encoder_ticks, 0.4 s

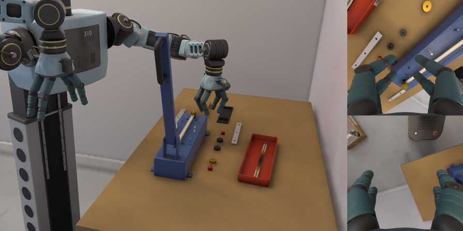R joints -3 119 24 132 -55 84 137, 329 -261 305, 0 0 -100, 0 100 0, 112, tips 19 -66 131, 19 66 131, -19 66 131, -19 -66 131. L joints 44 62 -40 109 -107 104 -80, 438 318 145, -3 1 -100, -45 -90 0, 34, tips 19 25 131, 19 -25 131, -19 -24 131, -19 24 131. Torso joints 708. Base. Camera 1034 -813 640, -51 77 -38, 82 57 3
2015,3407,2321,3549,1422,3007,3610,112,19,-66,131,19,66,131,-19,66,131,-19,-66,131,2543,2754,1593,3292,835,3235,1136,34,19,25,131,19,-25,131,-19,-24,131,-19,24,131,708,0,0,2048

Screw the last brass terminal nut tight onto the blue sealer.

2016,3406,2321,3549,1422,3007,3609,112,19,-66,131,19,66,131,-19,66,131,-19,-66,131,2625,2642,1535,3205,780,3243,1754,34,19,26,131,19,-25,131,-19,-24,131,-19,24,131,708,0,0,2048
